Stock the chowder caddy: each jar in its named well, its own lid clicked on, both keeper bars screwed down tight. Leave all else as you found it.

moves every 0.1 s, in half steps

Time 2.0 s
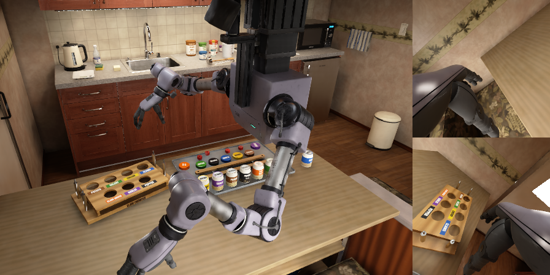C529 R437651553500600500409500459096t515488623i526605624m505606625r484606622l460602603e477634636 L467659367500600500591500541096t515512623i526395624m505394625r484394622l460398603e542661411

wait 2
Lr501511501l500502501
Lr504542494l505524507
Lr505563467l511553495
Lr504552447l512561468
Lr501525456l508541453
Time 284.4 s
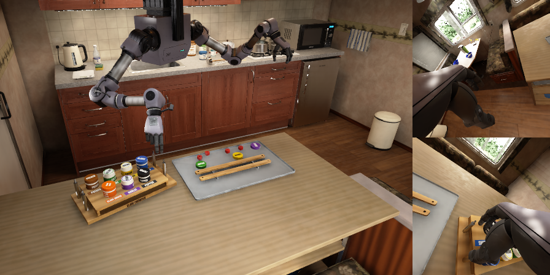C529 R449673541500600500517500402060t515510625i524584625m505584625r489540566l473537559e370636600 L615617712500600500418500558066t515494625i524412625m505413626r489460566l473462559e548624761

R530508521500470500500
R531510519500480500500
R537516524500490500500
R535524523500496500500
R526528519
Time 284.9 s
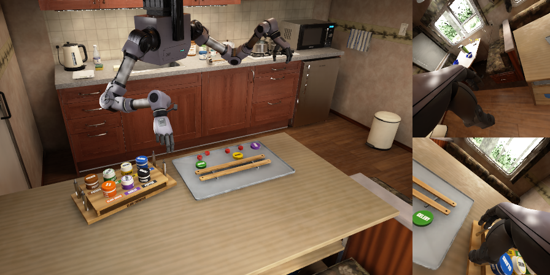C529 R457676547500600500533500406060t515510625i524584625m505584625r489540566l473537559e379648610 L615617712501600500418500558066t515494625i524412625m505413626r489460566l473462559e548624761

R515518509
hold
R500500500
hold
hold
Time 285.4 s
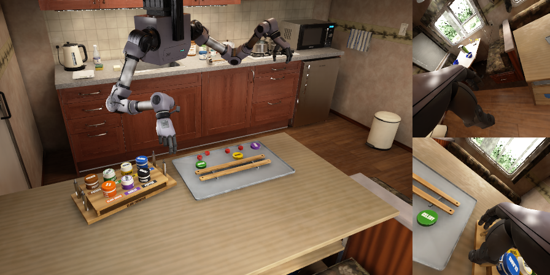C529 R459679548499600500533500406060t515510625i524584625m505584625r489540566l473537559e384652614 L615617712500600500418500558066t515494625i524412625m505413626r489460566l473462559e548624761

B507506500
B517517499
B528529499
B535536499
B538539500
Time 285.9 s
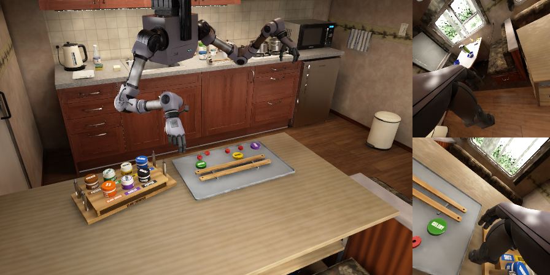C529 R470679550500600500533500406060t515510625i524584625m505584625r489540566l473537559e397652616 L626617713500600500418500558066t515494625i524412625m505413626r489460566l473462559e562624763

B536537500
B528529500
B517517499
hold
hold
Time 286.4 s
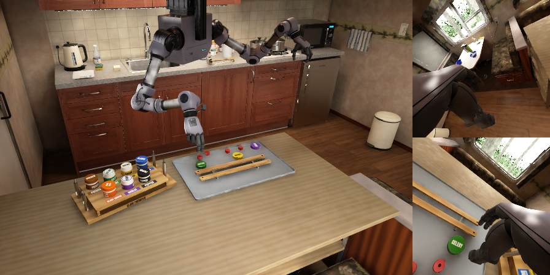C529 R490679554500600500533500406060t515510625i524584625m505584625r489540566l473537559e415652619 L647617716500600500418500558066t515494625i524412625m505413626r489460566l473462559e579624766

hold
hold
hold
hold
R516502503
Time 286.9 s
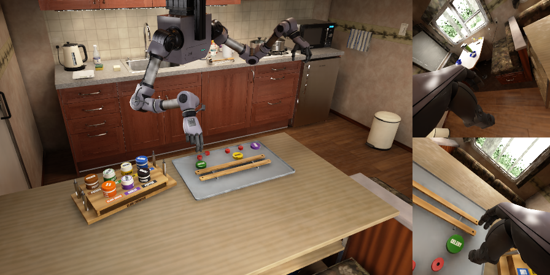C529 R489679553500600500533500406060t515510625i524584625m505584625r489540566l473537559e414652619 L646617716500600500418500558066t515494625i524412625m505413626r489460566l473462559e579624766

R534504507500496500500
R549504510500486500500
R550504510500476500500
R556506513500468500500
R559508517500464500500
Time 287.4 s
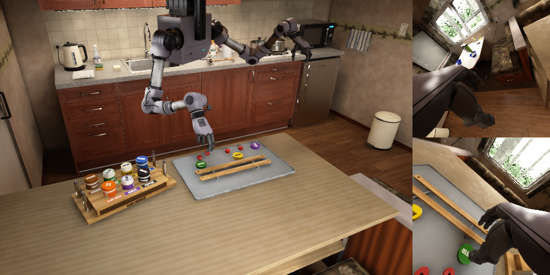C529 R502680556499600500550500413060t515510625i524584625m505584625r489540566l473537559e427658624 L646617716500600500418500558066t515494625i524412625m505413626r489460566l473462559e579624766

R561506520500462500500
R561506520500462500500
R560506522501462498500
R560506524501460498500
R557506525500460500500
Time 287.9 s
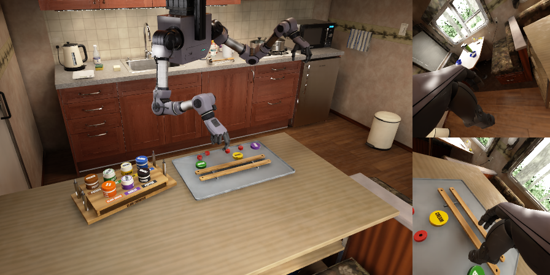C529 R516682561500600500574500433060t515510625i524584625m505584625r489540566l473537559e440660627 L646617716500600500418500558066t515494625i524412625m505413626r489460566l473462559e579624766

R558506527500460500500
R555506528500462500500
R554508530501462498500
R552508531501462498500
R553506534500462500500
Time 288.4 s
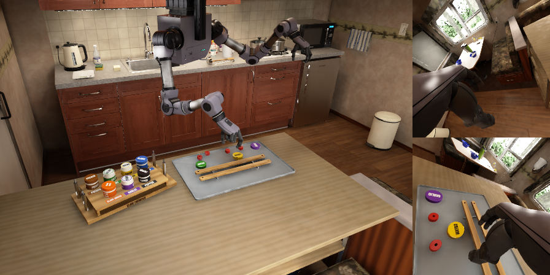C529 R532684569500600499594500466060t515510625i524584625m505584625r489540566l473537559e453661629 L646617716500600500418500558066t515494625i524412625m505413626r489460566l473462559e579624766

R553506534500462500500
R552506536500462500500
R549506536501460498500
R547506540501462498500
R547508540500462500500
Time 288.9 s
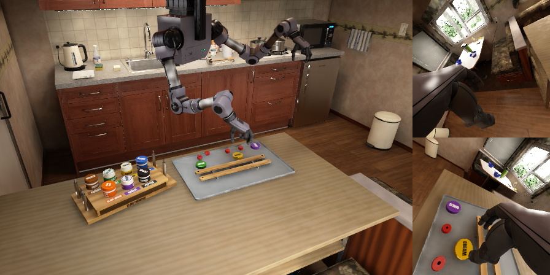C529 R545685578500600499600500499060t515510625i524584625m505584625r489540566l473537559e465659631 L646617716500600500418500558066t515494625i524412625m505413626r489460566l473462559e579624766

R547508542500462500500
R546508544500460500500
R542508546502462501500
R544510547500462500500
R541510548500462500500
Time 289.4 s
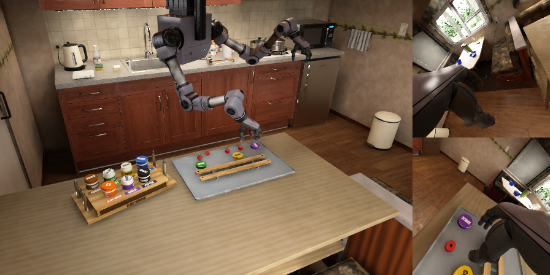C529 R557688590500600499594500534060t515510625i524584625m505584625r489540566l473537559e478656634 L646617716500600500418500558066t515494625i524412625m505413626r489460566l473462559e579624766

R537510544500466500500
R534510540501472498500
R530516540502484501500
R529522542502494501500
R525528536
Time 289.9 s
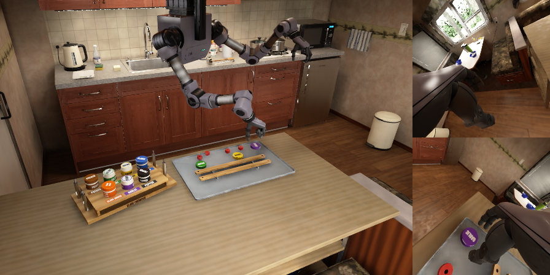C529 R566692601500600500587500549060t515510625i524584625m505584625r489540566l473537559e487652638 L646617716500600500418500558066t515494625i524412625m505413626r489460566l473462559e579624766

R516534523
R506530510
R503522504
R500512500
R500506500
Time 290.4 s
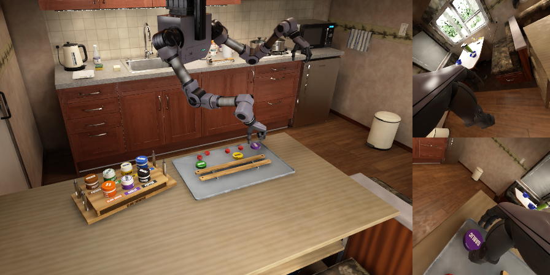C529 R567698603500600500587500549060t515510625i524584625m505584625r489540566l473537559e487652641 L646617716500600500418500558066t515494625i524412625m505413626r489460566l473462559e579624766

R500502500
hold
R500500500
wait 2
R500500500500494500500
R500498500500486500500
R501496498500478500500
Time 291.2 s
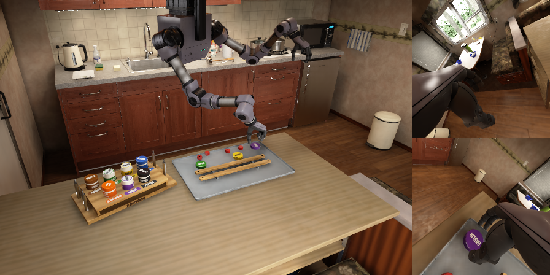C529 R567698603500600500584500555060t515510625i524584625m505584625r489540566l473537559e488652640 L646617716500600500418500558066t515494625i524412625m505413626r489460566l473462559e579624766

R501496498500472500500
R501496498500466500500
R501496498500464500500
R503494499500464500500
R502494501500466500500
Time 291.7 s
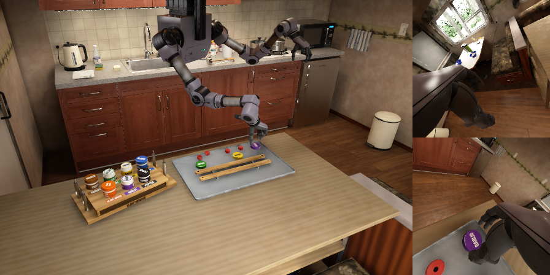C529 R567697603500600500564500577060t515510625i524584625m505584625r489540566l473537559e493647633 L646617716500600500418500558066t515494625i524412625m505413626r489460566l473462559e579624766

R502494501500466500500
R500496500500468500500
R501496498500472500500
R501498498500478500500
R502506501
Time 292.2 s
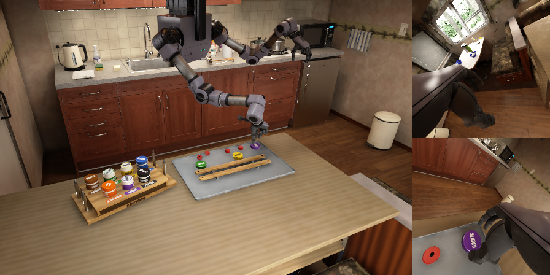C529 R568696602501600500543500590060t515510625i524584625m505584625r489540566l473537559e498642629 L646617716500600500418500558066t515494625i524412625m505413626r489460566l473462559e579624766

R500512500
R499512502
R500508500500500500500
hold
hold
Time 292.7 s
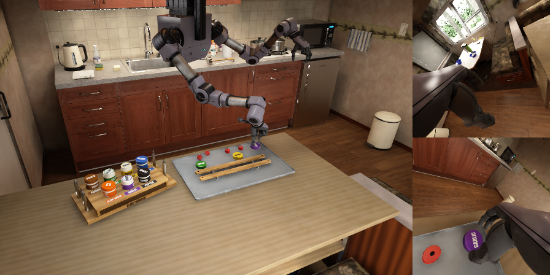C529 R568698603500600500543500590060t515510625i524584625m505584625r489540566l473537559e499642628 L646617716500600500418500558066t515494625i524412625m505413626r489460566l473462559e579624766

hold
R500504500
R500510500
R500518500
R500522500
R500524500
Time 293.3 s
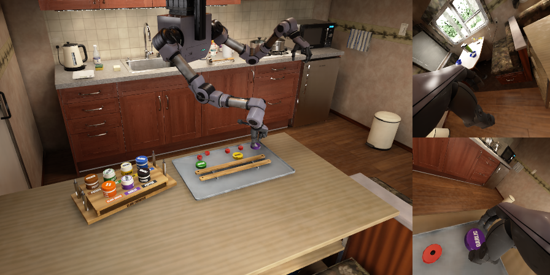C529 R568701603500600500543500590060t515510625i524584625m505584625r489540566l473537559e499641628 L646617716500600500418500558066t515494625i524412625m505413626r489460566l473462559e579624766

R500522500t500501500i500498500m500498500
R501518498t500505500i499495500m500495500
R501512498t500508500i499492500m500491500
R500506500t500511500i499490500m500489500
Rt500511500i499490500m500493500
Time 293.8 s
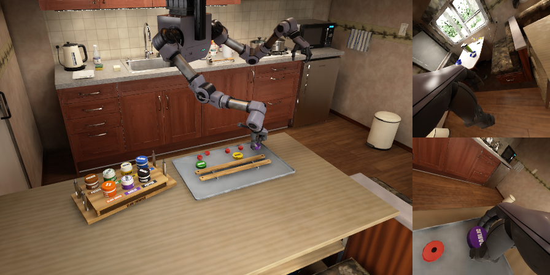C529 R568705602500600500543500590049t515514625i523578625m505577626r489540566l473537559e499640627 L646617716500600500418500558066t515494625i524412625m505413626r489460566l473462559e579624766

Rt500510499i500497500m500497499r500500499l500500499
Rt501521496i500493499m500493497r500500497l500500497
R500502500t503530492i499489497m500488495
Rt503528493i499487497r500500497
Rt503529493i499483497m500483496r500500497l500500498
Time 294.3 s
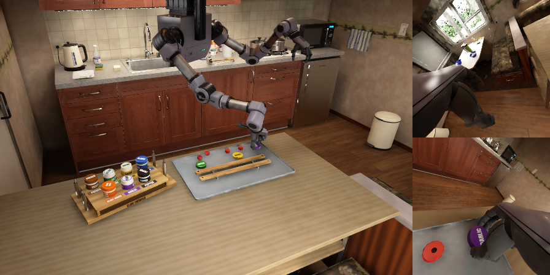C529 R568706603500600500543500590046t515517624i523578625m505578625r489540563l473537557e499640627 L646617716500600500418500558066t515494625i524412625m505413626r489460566l473462559e579624766

Rm500483496l500500498
Rr500500497l500500498
R498490499r500501497l500500498
R495472496
R488458492i499484497r500501497l500501498
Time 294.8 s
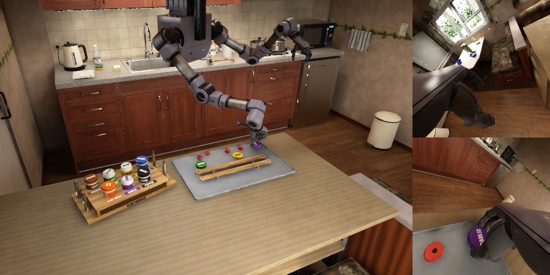C529 R567702602501600500543500590046t515516624i523577625m505577625r488541558l473537554e499641628 L646617716500600500418500558066t515494625i524412625m505413626r489460566l473462559e579624766

R480454486500504500500
R472460480500512500500
R466464473500522500500r500501499l500501499
R462470473502530501500
R458474471502536501500
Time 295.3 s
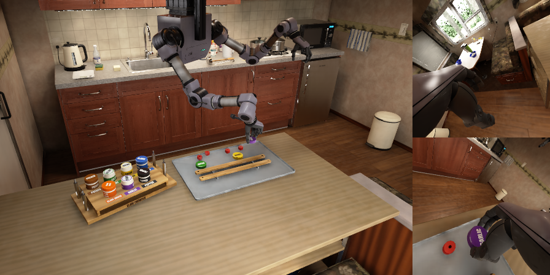C529 R559692596501600500558500581046t515516624i523577625m505577625r488542556l472539552e490648628 L646617716500600500418500558066t515494625i524412625m505413626r489460566l473462559e579624766

R455478468500540500500r500501500l500501499
R454482467500540500500
R454484467500540500500
R454486467502540501500
R455490468502540501500
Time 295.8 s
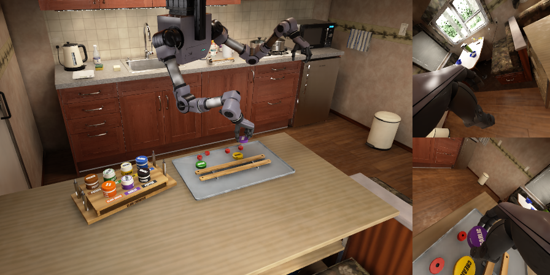C529 R547687588500600500583500555046t515516624i523577625m505577625r488543556l472540551e474655627 L646617716500600500418500558066t515494625i524412625m505413626r489460566l473462559e579624766

R457490469500540500500
R455492468500540500500
R455492468500540500500
R454494467500540500500
R455494468500540500500
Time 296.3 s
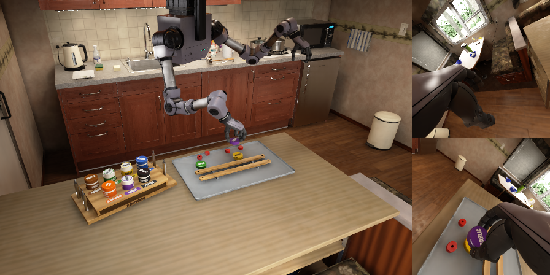C529 R535685580501600500598499522046t515516624i523577625m505577625r488543556l472540551e457659625 L646617716500600500418500558066t515494625i524412625m505413626r489460566l473462559e579624766

R455494468500540500500
R455494468500540500500
R454494467499540502500
R454492465499540502500
R455492468498540499500
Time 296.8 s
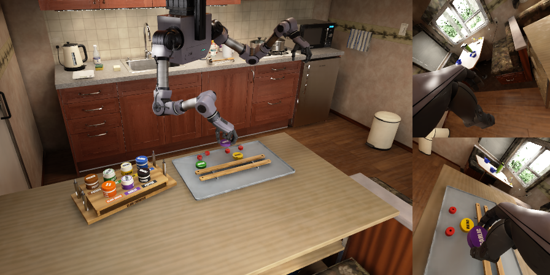C529 R524683572500600500599500486046t515516624i523577625m505577625r488543556l472540551e442659623 L646617716500600500418500558066t515494625i524412625m505413626r489460566l473462559e579624766

R455494468498540499500
R455494468500540500500
R454494467500540500500
R454492467500540500500
R454494467499540502500
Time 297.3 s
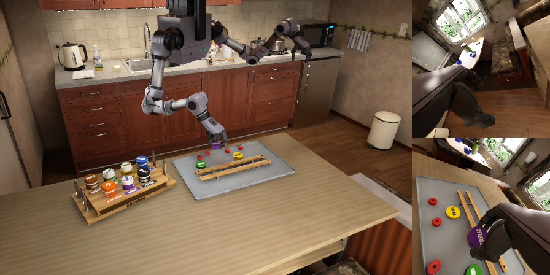C529 R512682564500600500588500452046t515516624i523577625m505577625r488543556l472540551e428657621 L646617716500600500418500558066t515494625i524412625m505413626r489460566l473462559e579624766

R456492466499540502500
R455494468500542500500t504530493
R454494467500542500500
R454494467500540500500
R455492468499540502500
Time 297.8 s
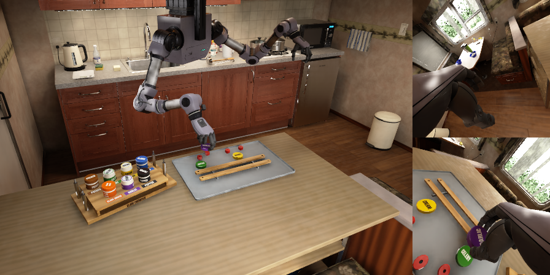C529 R500680555500600500565500424046t516516625i523577625m505577625r488543556l472540551e418653617 L646617716500600500418500558066t515494625i524412625m505413626r489460566l473462559e579624766

R455492468499540502500
R455492468500540500500
R454492467500540500500
R454494467500540500500
R455494468499540502500
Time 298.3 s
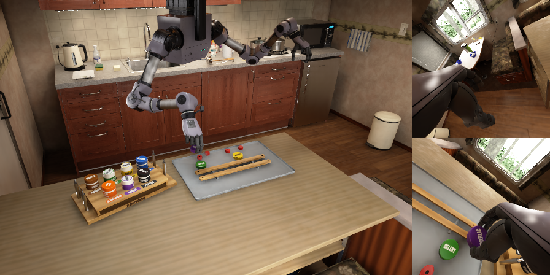C529 R489678548500600500537500407046t516516625i523577625m505577625r488543556l472540551e411647613 L646617716500600500418500558066t515494625i524412625m505413626r489460566l473462559e579624766

R455494468499540502500
R454492467499542502500
R454492467500542500500t502530492m500485496
R454492467500540500500
R455494468499538502500
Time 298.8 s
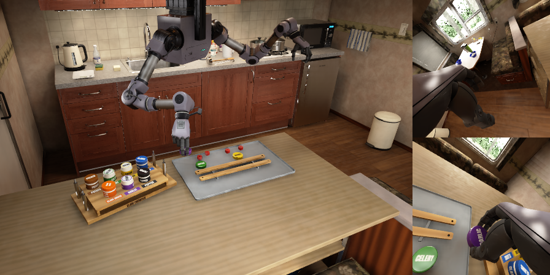C529 R476676539500600500498500400046t516516624i523577625m505577625r488543556l472540551e407641607 L646617716500600500418500558066t515494625i524412625m505413626r489460566l473462559e579624766

R454492467499540502500
R455492468500540500500
R454492467500542500500
R455492468500540500500
R455492468499540502500
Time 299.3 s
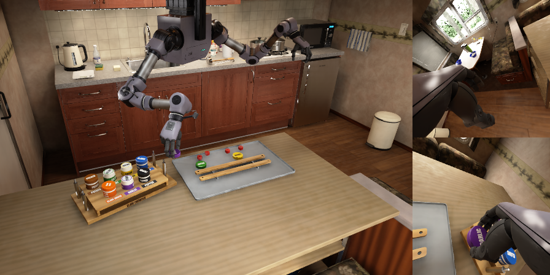C529 R464674531500600500463500407046t516516624i523577625m505577625r488543556l472540551e405635601 L646617716500600500418500558066t515494625i524412625m505413626r489460566l473462559e579624766

R454492467499540502500
R455492468500540500500
R454492467500540500500
R454492467499540502500
R455494468501540503500
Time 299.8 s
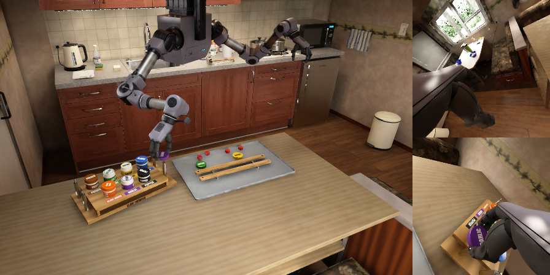C529 R452672522500600500432500426046t516516624i523577625m505577625r488543556l472540551e406630595 L646617716500600500418500558066t515494625i524412625m505413626r489460566l473462559e579624766

R455492468500540500500
R455492468500540500500
R454492467500542500500t501530493
R455494468500542500500
R454494467499540502500
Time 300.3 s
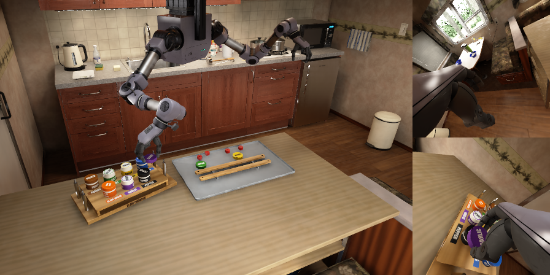C529 R441671514501600500410501456046t514516624i523577625m505577626r488543556l472540551e410628590 L646617716500600500418500558066t515494625i524412625m505413626r489460566l473462559e579624766

R454496467499538502500
R455498468499540502500
R455500468500540500500
R457502469500540500500
R459504470499536502500t504530492i499485497
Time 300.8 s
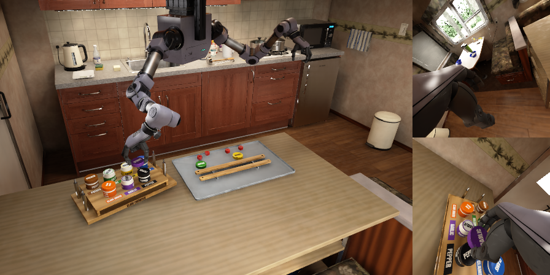C529 R429670506501600501401501490046t514516624i523577625m505577626r488543556l472540551e420627585 L646617716500600500418500558066t515494625i524412625m505413626r489460566l473462559e579624766

R467506476499528502500
R470512479499518502500
R464520474
R464532474
R474544481
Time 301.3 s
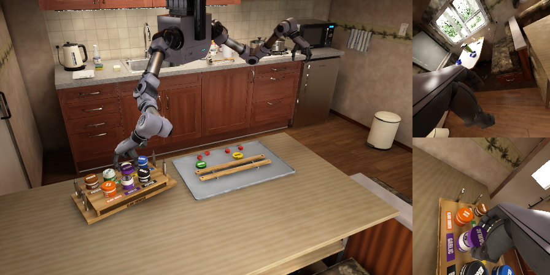C529 R420676500500600501400500501046t515516624i523577625m505577626r488543556l472540551e429625581 L646617716500600500418500558066t515494625i524412625m505413626r489460566l473462559e579624766

R489544490
R497532496
R499516497
R500506500
hold
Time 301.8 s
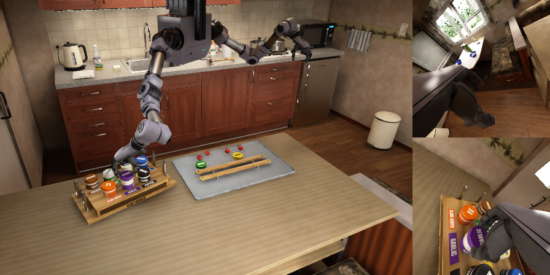C529 R419682499500600501400500501046t515516624i523577625m505577626r488543556l472540551e434626580 L646617716500600500418500558066t515494625i524412625m505413626r489460566l473462559e579624766

hold
hold
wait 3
R495500497500500491500
R490500498500500482500
R487502498499500478500t504530493
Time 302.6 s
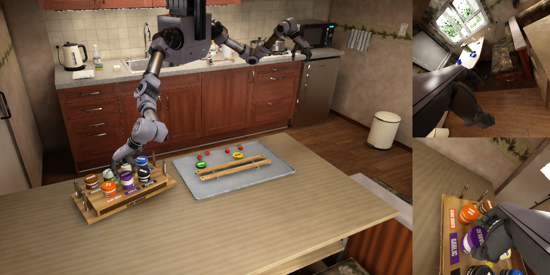C529 R418681499507600500400507501046t515516624i523577625m505577626r488543556l472540551e430625581 L646617716500600500418500558066t515494625i524412625m505413626r489460566l473462559e579624766

R489504499501500478500
R494506499501500483500
R498506499501500489500
R504506502
R508506502
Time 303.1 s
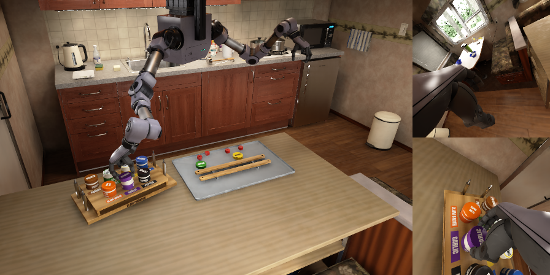C529 R418683499518598500402518501046t516516624i523577625m505577626r488543556l472540551e424623581 L646617716500600500418500558066t515494625i524412625m505413626r489460566l473462559e579624766

R509504500500500504500
R509504500499500511500
R509504500499500517500
R507506499500500520500
R503506499500500520500
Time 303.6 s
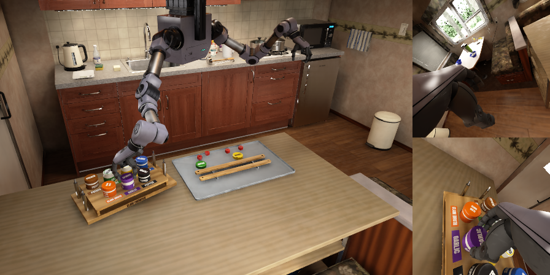C529 R419684499506600500400506501046t516516624i523577625m505577626r488543556l472540551e432626581 L646617716500600500418500558066t515494625i524412625m505413626r489460566l473462559e579624766

R500504500501500516500
R499504502500500509500
hold
R500500500499500502500
hold
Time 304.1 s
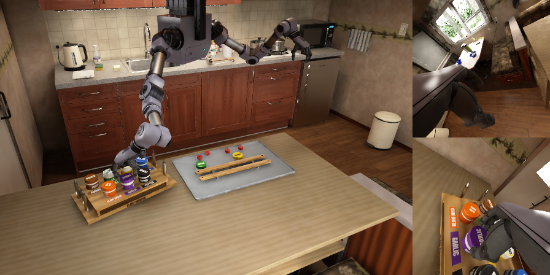C529 R419685499500600500400500501046t516516624i523577625m505577626r488543556l472540551e436626580 L646617716500600500418500558066t515494625i524412625m505413626r489460566l473462559e579624766

hold
R500502500
R500504500
R500504500
Rt502523495i499488498m500488497
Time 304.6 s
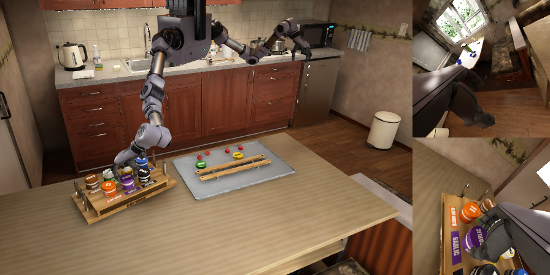C529 R419685499500600500400500501046t516516624i523577625m505577626r488543556l472540551e437626580 L646617716500600500418500558066t515494625i524412625m505413626r489460566l473462559e579624766

R500502500t501508499i500496499m500496499
Rt500499500i500501500m500501500
hold
Ri500501500m500501500
Rt500500499i500501500m500501500
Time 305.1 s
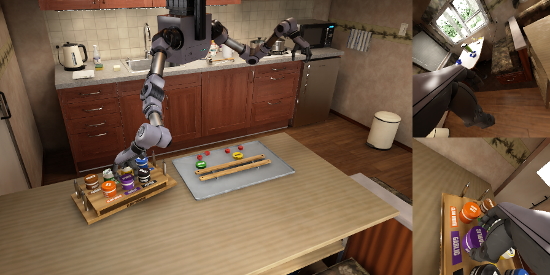C529 R419686499500600500400500501050t515514625i523579625m505579626r488543556l472540551e437626580 L646617716500600500418500558066t515494625i524412625m505413626r489460566l473462559e579624766

Rt500498500i500503500m500503500
Rt500493500i501507500m500507500r500499503l500499502
Rt500494500r500498506l500498505
Rt500497500i500503500m500503500r500497507l501498506
Rt500501500i500499500r500498506l500499505
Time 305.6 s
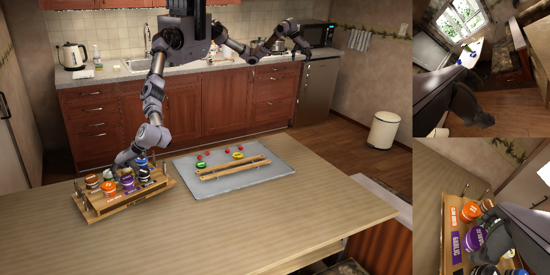C529 R419686499500600500400500501062t515508624i524585625m505585626r489540562l473538556e437626580 L646617716500600500418500558066t515494625i524412625m505413626r489460566l473462559e579624766

Rm500499500r500499504l500500504
hold
hold
R500496500r500500501
R500482500
R499466502
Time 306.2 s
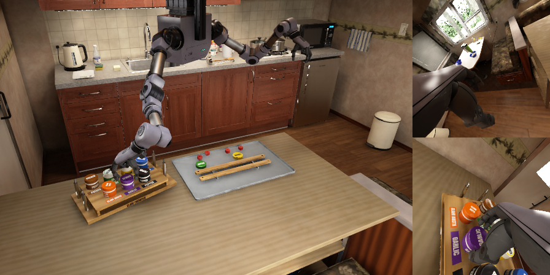C529 R419684499500600500400500501060t516510624i524584625m505584626r489540566l473538559e436626580 L646617716500600500418500558066t515494625i524412625m505413626r489460566l473462559e579624766

R495460506
R493466510
R496480509
hold
hold
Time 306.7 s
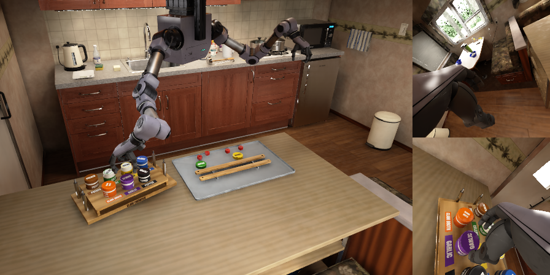C529 R418677500500600500400500501060t516510624i524584625m505584626r489540566l473538559e428626581 L646617716500600500418500558066t515494625i524412625m505413626r489460566l473462559e579624766

R500500500
hold
Rt515506501i501510499m500504500r500500501
Rt542530494i502523496m500516501r500499515l500499506
Rt554554478i505544484m500541497r499525547l499507528
Rt538572460i505548475m500555484r494576548l492543544
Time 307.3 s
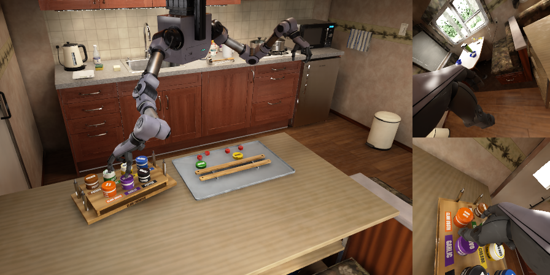C529 R418677500500600500400500501055t565545614i527616618m505612627r489546599l473538576e428626581 L646617716500600500418500558066t515494625i524412625m505413626r489460566l473462559e579624766

Rt501569455i504532481m500546480r492599520l484579524
Rt486545470i502513489m500524485r492584485l485573503
Rt484521486i501504495m500511491r497532485
Rt493502500i499491508m500499501r499507494l497512491
Rt496487509i496466521m500463517r502480512l501497501
